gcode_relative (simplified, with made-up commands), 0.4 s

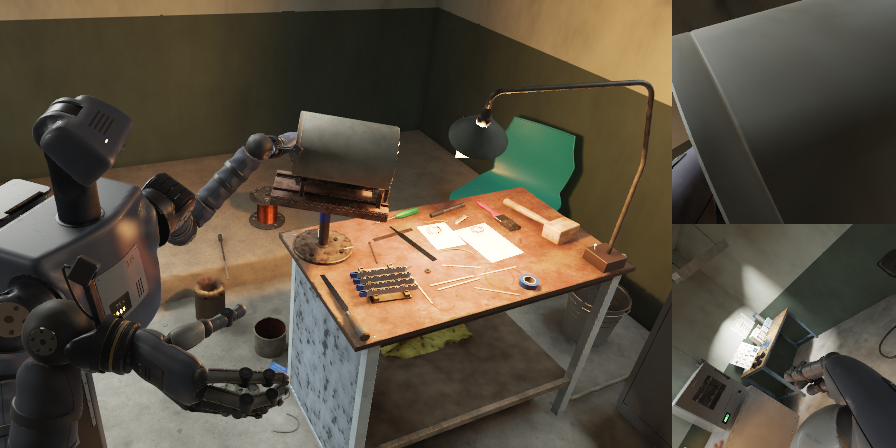R 508 -252 644, 65 76 -9, 75 -65 -10, 96, tips 15 -12 123, 21 106 124, 4 106 125, -13 107 122, -28 104 102. L 171 807 340, 25 50 -83, 0 -86 -52, 15, tips 15 -31 124, 20 -60 125, 4 -62 125, -12 -63 122, -27 -66 110. Base. Camera 721 -706 1135, -23 81 -54, 94 32 7

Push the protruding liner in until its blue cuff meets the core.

T2 G91 G1 X-11.0 Y-8.4 Z1.6 A-1.4 B-0.6 C1.3 S16.7
T2 M100 (index) 0.4 -1.3 -0.5
M100 (base) 0.1 0.0 -0.1
